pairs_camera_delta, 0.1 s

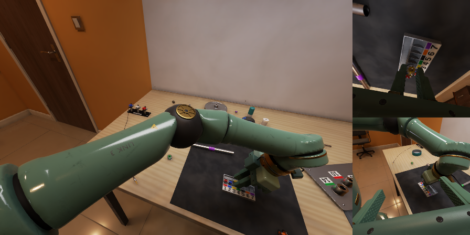R 285 176 191, -67 -10 73, 63 -60 49, 110. L 207 209 453, -41 65 64, -34 55 -76, 20. Base. Camera 471, 0 -81 -59

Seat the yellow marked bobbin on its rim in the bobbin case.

R: position x=+0 y=+0 z=+0 | L: position x=-2 y=+3 z=+2 grip=-4 | base forward=+0 left=+0 turn_left=+0.0
